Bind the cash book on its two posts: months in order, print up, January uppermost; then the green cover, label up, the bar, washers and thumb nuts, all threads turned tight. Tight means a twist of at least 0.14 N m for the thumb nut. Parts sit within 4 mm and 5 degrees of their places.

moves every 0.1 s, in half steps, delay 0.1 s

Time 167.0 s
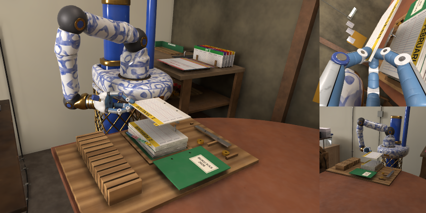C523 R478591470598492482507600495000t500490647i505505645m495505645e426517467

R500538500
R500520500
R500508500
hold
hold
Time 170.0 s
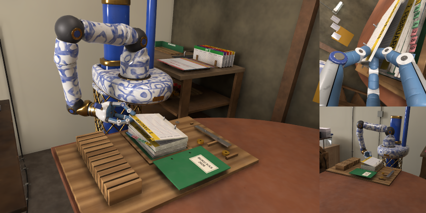C523 R479603470598503478494599487007t500487647i507507645m492507646e424522467

Rt500496500i508502501m493502501
Ri508501501
R497500501i507500501
R490500503
R481498506
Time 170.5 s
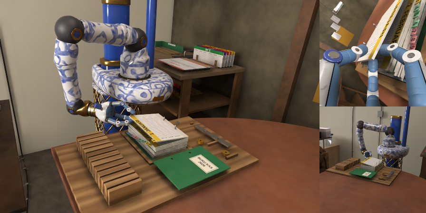C523 R479604470598503479494599488021t500482647i517510647m485509646e424522467

R471496509t500499500i502499500m498501500
R464486513499500502500t500494500i504502500m493503500
R460472518499502502500t500488500i508505500m489506500
R459442515499510504500t500484500i511508500m486508500
R461410508499518508500t500482500i514509500m485509500
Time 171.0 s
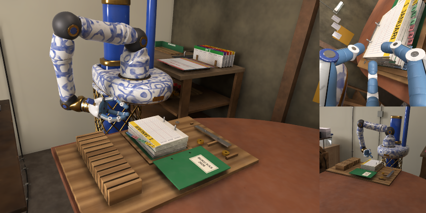C523 R470599474597504477492599487037t500474647i524513647m477513647e421519470

R478396497499518515500t500482500i515510500m484509500
R498402482497514522500t500482500i516510500m484509500
R532432462497502535500t500482500i516510500m483510500
R568468443498488548500t500482500i516510500m483510500
R596494429499478557500t500482500i516509500m483510500
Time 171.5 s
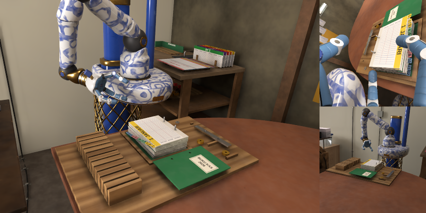C523 R470579469591525468469594487092t500445647i546527647m454527647e431488479

R606508426500474561500t500483499i516509499m484509499
R610514426499472563500t500483499i516509499m484509499
R613514425499472565500t500490500i513507499m488507499
R615514425499474565500t500495501m493504500
R616514426499474565500t500495500
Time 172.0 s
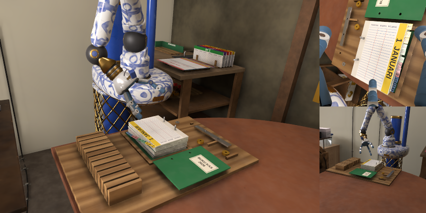C523 R497583450569571489429565474142t500421647i570540646m430540646e468466487

R617516424499472565500t500497499
R618516422496472566500t500498499e635524502
R617520424495474564500
R615524430496476560500
R599536439496480547500
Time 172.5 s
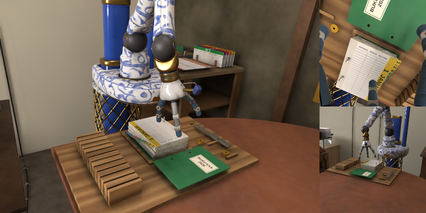C523 R525588431521598500413519454142t500418646i572541646m429541647e500468489

R578548451497486533500
R557560463498494518500
R544564471
R532558479
R522542486
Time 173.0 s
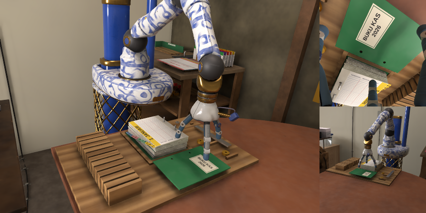C523 R542601420500600500416500447142t500418646i572541646m429541647e524488483

R511524491
R503510497
hold
hold
R500500500
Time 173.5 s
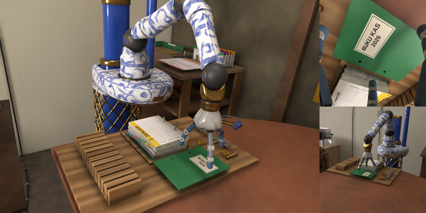C523 R544605419500600500415500447142t500418646i572541646m429541647e526493481

Rt500498499i501501499m498501499
Rt500491495i508505495m491505495
Rt500481488i517510489m483510489
Rt500476483i521512484m479512484
Rt500481485i517510486m483510486
Rt500491492i510506491
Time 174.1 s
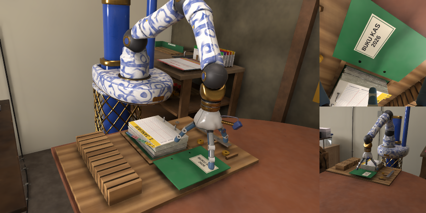C523 R544606419500600500415500447142t500396632i589551635m412551635e526493481

Rt500498497
hold
Ri499500500
R498514499t500505504i495497503m505497503
R498536499t500505505i495497504
R497548501t500505504i497498502m505497503
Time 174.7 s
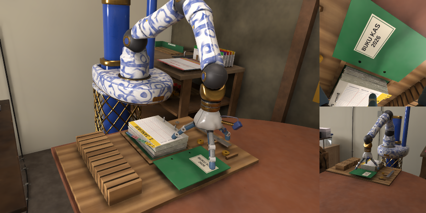C523 R544606419500600500415500447142t500392628i592553631m406554630e526493480

R497544503t500504502i495497504m504498503
R494534506t500501501i499499501m500501500
R493526508m499500500
R496520507
R498518506
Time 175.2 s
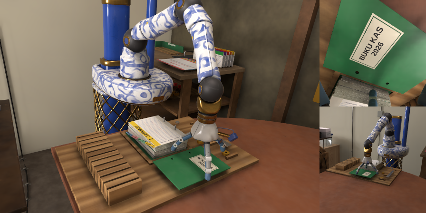C523 R543617420500600500415500447142t500397632i588551634m411552633e527499477

R499520502
R500518500
R500512500
R500504500
hold
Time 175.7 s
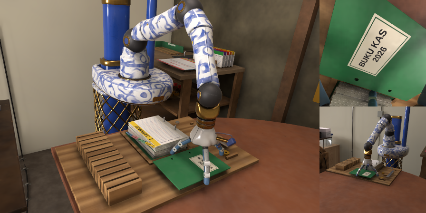C523 R542621420500600500416500446142t500397632i589551634m411551633e528501476

hold
Rt500505504i498499501m502499501
Rt500510508i493496505m507496505
Rt500513509i490495507m510495507
Rt500513508i491495507m509495507
Rt500506504i497499502m502499501
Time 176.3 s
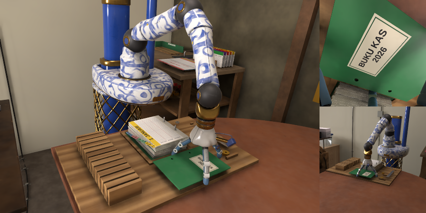C523 R542621420500600500415500447142t500408641i583548638m416548637e528501476

Rt500500499i495498503m506497503
Rt500503500i489494505m512494506
Rt500509503i482491508m519491509
Rt500509503i482491508m518491508
hold
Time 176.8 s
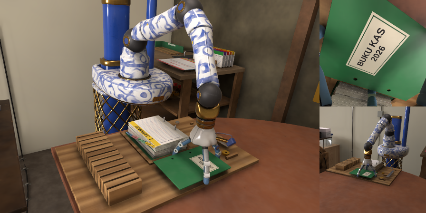C523 R542621420500600499415500447142t500417644i582544639m417544639e528501476

hold
hold
R500502500t500502501i482494507m517495507
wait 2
R502496501
R502488501
R500472500i483495507
R499452497i483496507
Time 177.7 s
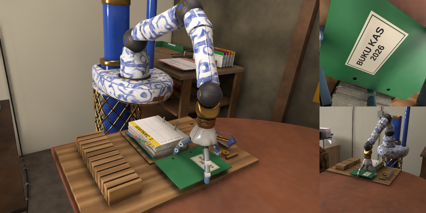C523 R543620420500600500415500447142t500418645i582542639m418543639e528501477

R501430498
R501418498500502500500
R494424504500512500500
R482438515500526500500
R469458529502544501500
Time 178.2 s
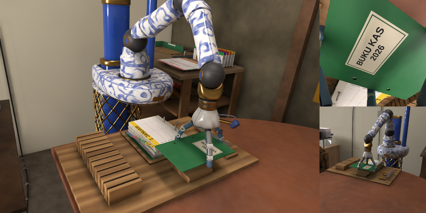C523 R542604420501600499414500450142t500418645i582543639m418543639e525490482

R459474541502560501500m517496507
R453484545502568501500
R451486549500570500500
R450488548500570500500
R449492550502572501500
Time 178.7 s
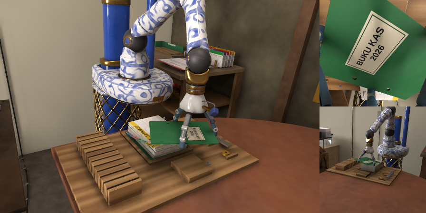C523 R532596430501600499400501500142t500418645i582543639m418543639e523480491

R446500551502572501500t500503501
R444508553502570501500
R441512554502570501500i482496507e502488524
R443514554502568501500
R452518547502558501500
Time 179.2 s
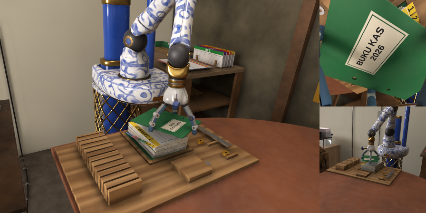C523 R518597444501600499420502560142t500418645i582543639m418543639e521474499

R462520538502544501500
R476520521501528503500
R490518509501512503500
R497512503
hold
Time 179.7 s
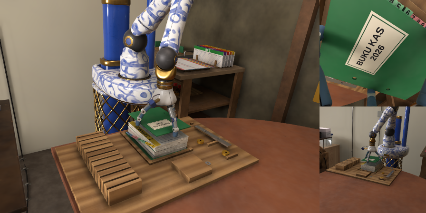C523 R509602452501600499446501584142t500418645i582543639m418543639e521474499

hold
hold
R503502499
R503506499
R502510501501502503500
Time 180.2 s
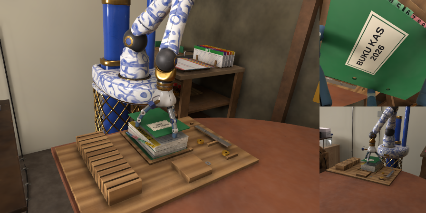C523 R509603452500600500446501584142t500418645i582543639m418543639e522474499

R502514501
R502514501
R501510498i482497507
R500508500
R500508500m517497507
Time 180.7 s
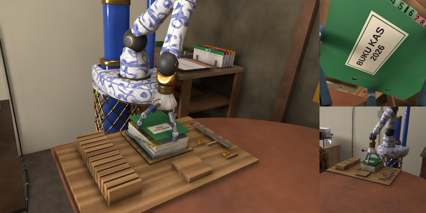C523 R510606452499600500447500585142t500418645i582543639m418543639e523477497

Ri482496507
hold
Rm518496507
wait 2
R499506502
R499512502499500502500
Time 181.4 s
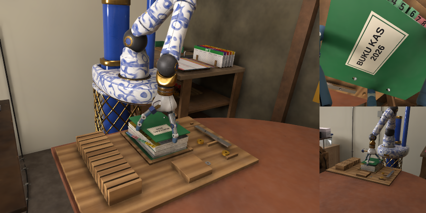C523 R510607452499600500447500585142t500419645i582543639m418544639e524477496

R498516499
R500516500t500502501i487496506m513496506
Rt500501500i496499502m504499502
Rt500499500i500501500m499500500
Rt500498499i501501499m499501499
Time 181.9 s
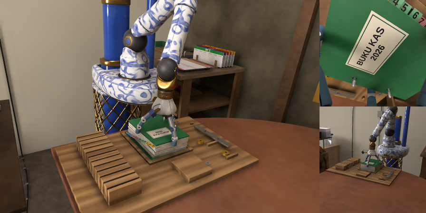C523 R509611452498600500447499585142t500418645i582543639m418544639e525479494

Rt500498499i501501499m498501499
Rt500497498i501501498m498502498
Rt500491495i505504496m495504496
R498500499t500482488i510509492m490508492
Rt500483489i509508494m492507494
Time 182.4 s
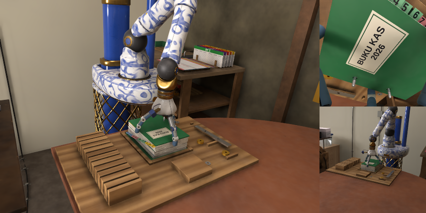C523 R510611453498600500447499585142t500414642i585545637m414546637e524479494

Rt500488492i504505497m497505497
Rt500494496i499501500
hold
Ri499500500
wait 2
R500490500
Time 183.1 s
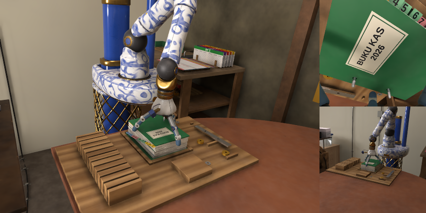C523 R509611452498600500447499585142t500395630i591552632m408553631e524479494

R500476500
R499460502
R499452502
R500458500
R501470498
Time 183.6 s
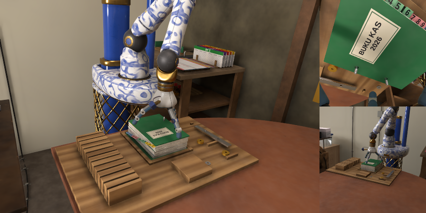C523 R509602453499600499447500585142t500395630i591552632m408553631e523475499

R500484500
R500494500
hold
hold
Rt500506505i497499503m503498503
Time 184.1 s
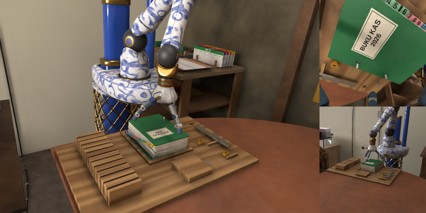C523 R509599453498600500447499585142t500395630i591552632m408553631e522473502

Rt500534521i482491514m519489515
Rt500567526i451475524m548472525
Rt500593514i435467521m563463521
Rt500601485i442470511m556467511
Rt500574475
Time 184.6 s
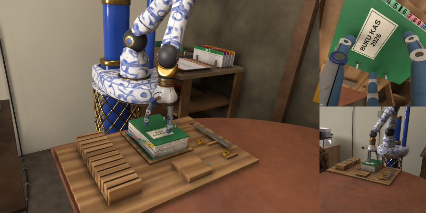C523 R509599453498600500447499585068t500475656i542528656m456525657e522473502

Ri483491499
Rt500509494i493496499m507496499
Rt500497501i493495492m507496492
Rt500485509i494493476m507496476
Rt500474513i500496459m502499459
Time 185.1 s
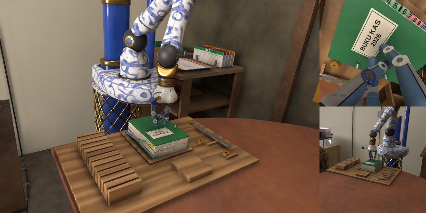C523 R509599453498600500447499585024t500527635i512511652m486508652e522473502

Rt500479509i506500464m496503464
Rt500480509m498503474
Rt500490503i502502488m498503491
Rt500495501i502502495m497502497
Rt500498500m497502498
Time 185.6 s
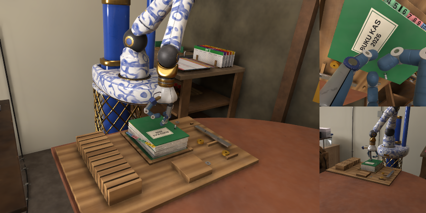C523 R509599453498600500447499585008t500502646i515508610m485508611e522473502

R506496500500494500500
R516488497500486500500
R542484493500468500500m500500499
R578486489500440500500
R607490484500416500500
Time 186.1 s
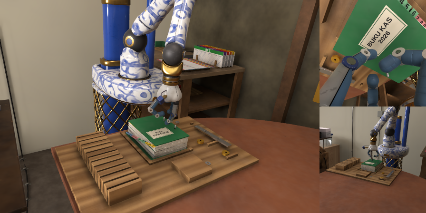C523 R515597452498600499433499574010t500500647i516510609m483510608e523472504

R624494483501404498500
R631500482501398498500
R633508482499396497500
R631524482499400497500
R625540482501404498500
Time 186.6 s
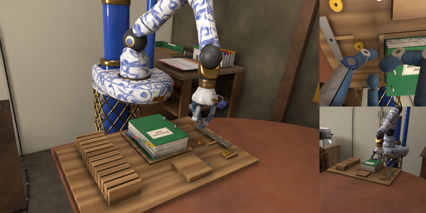C523 R548598447499600499400499495010t500500647i516510609m483510608e529478504

R616554483501408498500
R607560484501416498500
R585554487499434496500
R556542492499456496500
R527524496499478497500
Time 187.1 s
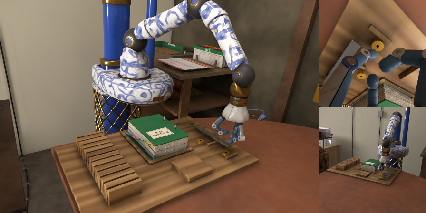C523 R575611443500600500428500431010t500500647i516510609m483510608e539495495

R509510499501492498500
hold
hold
hold
R500486500
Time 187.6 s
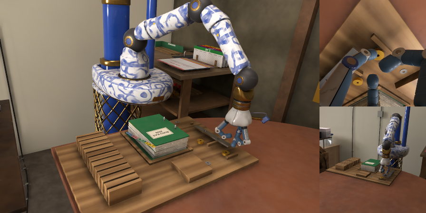C523 R577613442500600500433500426010t500500647i516510609m483510608e540499493

R500472500
R500452500
R498440499
R498444499
R500460500
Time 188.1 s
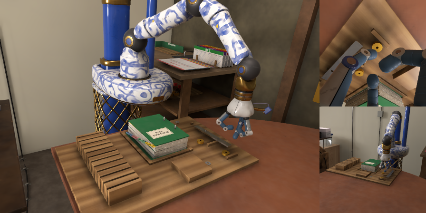C523 R577602442501600500433500426010t500500647i516510609m483510608e538493495

R500482500
R500494500
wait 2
Rt500496502i501500504m499500504
Rt500476507i508505520m492505521
Rt500452508i529516536m471517537
